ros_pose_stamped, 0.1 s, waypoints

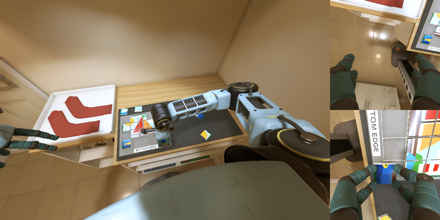R 323 -93 73, -1 -1 -100, 98 -20 -1, 29, tips 19 -22 130, 19 23 130, -19 22 131, -19 -22 130. L 363 331 282, 0 0 -100, 0 -100 0, 112, tips 19 66 131, 19 -66 131, -19 -66 131, -19 66 131. Base. Camera 121 -26 631, 54 -21 -82, -37 -93 0
right_pose: {position: {x: 0.3234, y: -0.0934, z: 0.0732}, orientation: {x: 0.775, y: 0.631, z: -0.006, w: 0.000}}
right_gripper: {position: 0.0288}
right_thumb: {thumb_x: 0.0186, thumb_y: -0.0223, thumb_z: 0.1304}
right_index: {index_x: 0.0186, index_y: 0.0227, index_z: 0.1302}
right_middle: {middle_x: -0.0186, middle_y: 0.0225, middle_z: 0.1306}
right_ring: {ring_x: -0.0186, ring_y: -0.0224, ring_z: 0.1305}
left_pose: {position: {x: 0.3631, y: 0.3308, z: 0.2819}, orientation: {x: -1.000, y: 0.000, z: 0.001, w: 0.001}}
left_gripper: {position: 0.1117}
left_thumb: {thumb_x: 0.0186, thumb_y: 0.0661, thumb_z: 0.1310}
left_index: {index_x: 0.0186, index_y: -0.0661, index_z: 0.1310}
left_middle: {middle_x: -0.0186, middle_y: -0.0661, middle_z: 0.1310}
left_ring: {ring_x: -0.0186, ring_y: 0.0661, ring_z: 0.1310}
base: {forward: 0.0000, left: 0.0000, turn_left: 0.000}

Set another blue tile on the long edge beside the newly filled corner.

right_pose: {position: {x: 0.3558, y: 0.0024, z: 0.0723}, orientation: {x: 0.783, y: 0.621, z: 0.002, w: 0.003}}
right_gripper: {position: 0.0140}
right_thumb: {thumb_x: 0.0186, thumb_y: -0.0154, thumb_z: 0.1283}
right_index: {index_x: 0.0186, index_y: 0.0118, index_z: 0.1269}
right_middle: {middle_x: -0.0186, middle_y: 0.0116, middle_z: 0.1273}
right_ring: {ring_x: -0.0186, ring_y: -0.0115, ring_z: 0.1272}
left_pose: {position: {x: 0.3620, y: 0.3302, z: 0.2824}, orientation: {x: -1.000, y: 0.000, z: 0.001, w: 0.000}}
base: {forward: -0.0004, left: 0.0001, turn_left: 0.000}
